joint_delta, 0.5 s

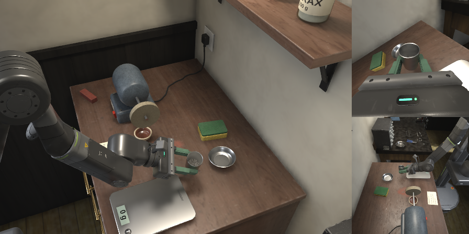R joints 84 48 100 -151 34 2, 121 -649 943, -18 -87 -45, -90 34 -29, 44. Torso joints 454. Camera -421 -386 1698, 68 -26 -68, -37 -93 0

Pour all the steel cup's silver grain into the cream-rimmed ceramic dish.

R411453608506540674490
